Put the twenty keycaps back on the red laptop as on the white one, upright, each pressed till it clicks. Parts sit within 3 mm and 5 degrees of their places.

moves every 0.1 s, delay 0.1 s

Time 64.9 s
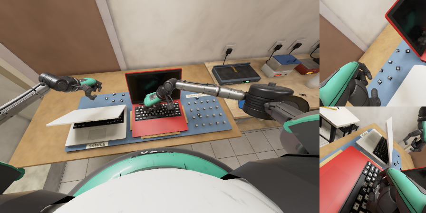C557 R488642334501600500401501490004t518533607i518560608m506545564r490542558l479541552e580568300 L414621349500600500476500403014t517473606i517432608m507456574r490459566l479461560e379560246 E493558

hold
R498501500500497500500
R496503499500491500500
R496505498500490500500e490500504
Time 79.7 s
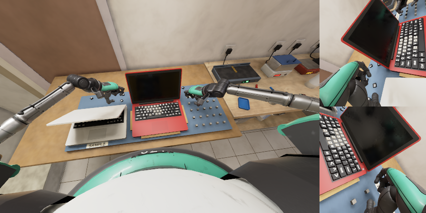C557 R549637347505600500438504578027t516517607i516577608m506544574r490540566l478539560e616552276 L440628346501600494437496422028t516483607i516424608m506456574r490460566l478461560e388568258 E493558

R525515523504526497500 L497531542503523500500
R520514519503522497500 L499526534503519500500
R516513515502518497500 L499520528502515500500
R510510510501512498500 L499515518502510500500
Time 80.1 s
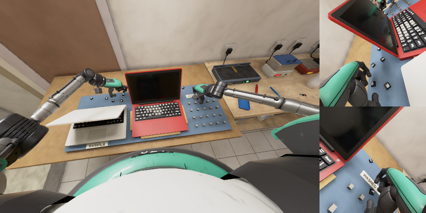C557 R561643358510599502476501597027t516517607i516577608m506544574r490540566l478539560e613557276 L437643365501600499413500450028t516483607i516424608m506456574r490460566l478461560e406572277 E493558

R505505505501506499500 L500507508501505501500
L499503501
hold
R499500499
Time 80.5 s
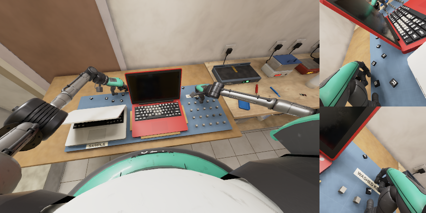C557 R564646360512599502487500599027t516517607i516577608m506544574r490540566l478539560e611560277 L437647370500600500409500458028t516483607i516424608m506456574r490460566l478461560e416569285 E493558

L500500500500500500500
L500500500
hold
R500501500
